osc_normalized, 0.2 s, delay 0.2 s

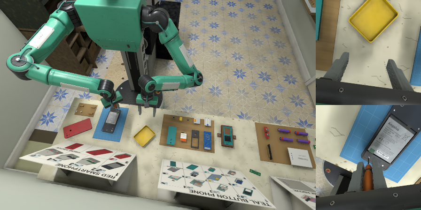R 458 34 882, 0 1 -100, 62 -79 -1, 15. L 490 237 919, 35 -1 -94, -2 -100 1, 71. Base. Camera 877 368 1751, -48 -8 -88, -14 99 -2

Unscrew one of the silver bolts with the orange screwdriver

[-0.006, 0.007, 0.037, 0.008, -0.008, 0.700, 1.00, 0.000, 0.000, 0.000, 0.000, 0.000, 0.000, -0.30, 0.000, 0.000, 0.000]
